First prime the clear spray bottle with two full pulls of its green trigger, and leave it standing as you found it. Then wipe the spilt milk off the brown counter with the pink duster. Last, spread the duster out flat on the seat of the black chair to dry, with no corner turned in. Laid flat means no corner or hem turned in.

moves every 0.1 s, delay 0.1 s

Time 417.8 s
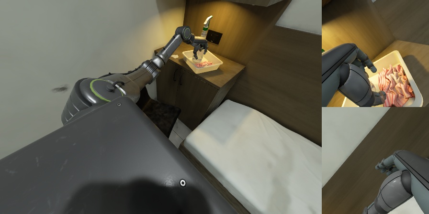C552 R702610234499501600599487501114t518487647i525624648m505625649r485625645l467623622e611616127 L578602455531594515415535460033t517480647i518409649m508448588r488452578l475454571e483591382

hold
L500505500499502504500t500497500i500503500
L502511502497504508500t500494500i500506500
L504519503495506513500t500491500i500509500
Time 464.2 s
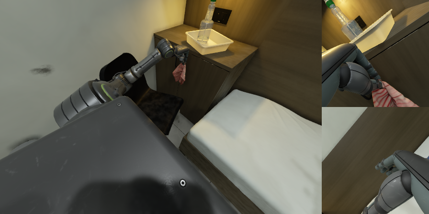C553 R701612232500501600599487500114t518487647i525624648m505625649r485625645l467623622e609619126 L545609431529591530436542436000t517453649i519437650m508446574r488449567l474451560e440609372

L542548474499516501500
L544548478499516501500
L542549482499516500500
L538550484499515500500
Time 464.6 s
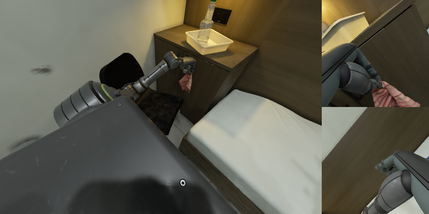C553 R701612232500501600599487500114t518487647i525624648m505625649r485625645l467623622e609619126 L559625422532592523424540448000t517453649i519437650m508446574r488449567l474451560e451622364

L526553489499513500500
L515555494499510501500
L506557498499508501500
L502558500500507500500
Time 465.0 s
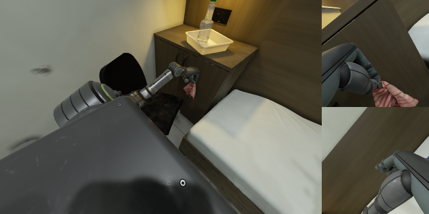C553 R701612232500501600599487500114t518487647i525624648m505625649r485625645l467623622e609619126 L568643419534592517417538459000t517453649i519437650m508446574r488449567l474451560e460630357

L500558501500507500500
L499558500500506500500
L497553500500505500500
L496548499
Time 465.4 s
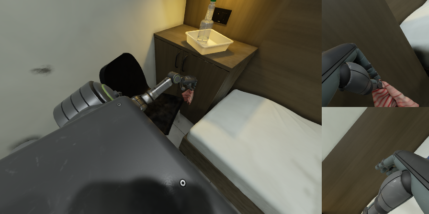C553 R701612232500501600599487500114t518487647i525624648m505625649r485625645l467623622e609619126 L568663419535593514414538466000t517453649i519437650m508446574r488449567l474451560e461635352

L493542499500502500500
L490538497
L483531494
L476524492
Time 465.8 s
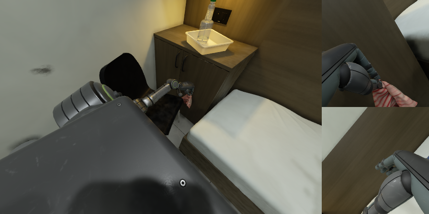C553 R701612232500501600599487500114t518487647i525624648m505625649r485625645l467623622e609619126 L566677418535593513413538468000t517453649i519437650m508446574r488449567l474451560e462638349

L470515490
L466509489
L464504488
L463503488
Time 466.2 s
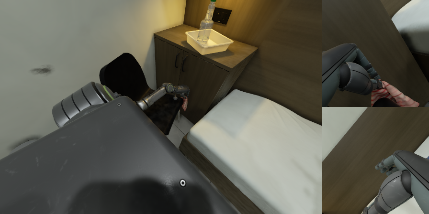C553 R701612232500501600599487500114t518487647i525624648m505625649r485625645l467623622e609619126 L557682415535593513413538468000t517453649i519437650m508446574r488449567l474451560e454640345

L463502488
L463502487
L463503487500499500500
L463503487
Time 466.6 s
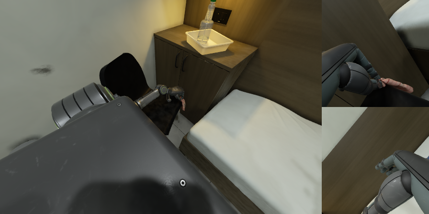C553 R701612232500501600599487500114t518487647i525624648m505625649r485625645l467623622e609619126 L545683411535593514413538468000t517453649i519437650m508446574r488449567l474451560e442641341

L464504487499498500500
L464504488
L466504489500498500500
L469503490
